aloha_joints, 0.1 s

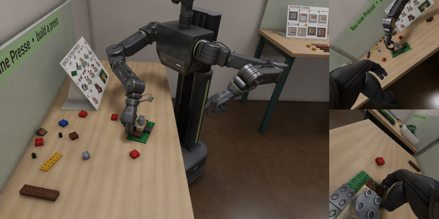R joints 76 0 -93 77 51 -63 53, 519 154 39, -7 -4 -100, 84 54 -8, 26, tips 12 20 104, 20 58 105, 4 58 105, -8 36 47, -19 35 43. L joints 100 119 -87 122 112 -71 -32, 309 438 202, 0 -1 -100, -82 58 0, 40, tips 13 -13 104, 20 -66 105, 5 -65 105, -8 -34 55, -17 -32 50. Torso joints 615. Base. Camera 1035 836 737, -60 -57 -56, -72 69 8
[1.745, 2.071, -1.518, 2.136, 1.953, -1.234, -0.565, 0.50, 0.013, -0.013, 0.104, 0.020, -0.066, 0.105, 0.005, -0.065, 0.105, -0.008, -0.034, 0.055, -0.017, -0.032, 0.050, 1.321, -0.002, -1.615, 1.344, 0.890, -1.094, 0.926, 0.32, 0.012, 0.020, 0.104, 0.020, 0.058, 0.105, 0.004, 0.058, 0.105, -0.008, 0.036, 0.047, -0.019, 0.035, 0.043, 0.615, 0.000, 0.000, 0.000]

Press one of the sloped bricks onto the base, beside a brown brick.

[1.745, 2.071, -1.518, 2.136, 1.953, -1.234, -0.566, 0.50, 0.013, -0.013, 0.104, 0.020, -0.066, 0.105, 0.005, -0.065, 0.105, -0.008, -0.034, 0.055, -0.017, -0.032, 0.050, 1.309, -0.015, -1.607, 1.307, 0.918, -1.075, 0.892, 0.14, 0.016, 0.053, 0.090, 0.018, 0.040, 0.099, 0.004, 0.041, 0.098, -0.008, 0.036, 0.047, -0.018, 0.035, 0.043, 0.615, 0.000, 0.000, 0.000]
